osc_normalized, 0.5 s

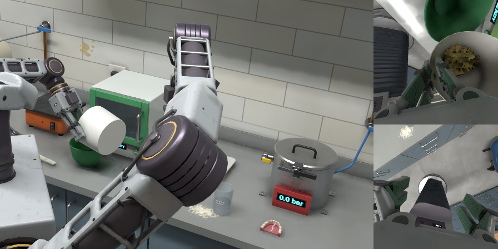R 426 64 402, 0 0 -100, 0 -100 0, 112. L 296 626 160, 35 -56 -75, 85 53 0, 11. Camera 20 -925 929, 35 84 -42, 93 -35 8

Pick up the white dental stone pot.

[0.000, 0.000, 0.000, 0.000, 0.000, 0.000, -1.00, -0.069, 0.103, -0.042, -0.364, -0.223, 0.002, 0.99]
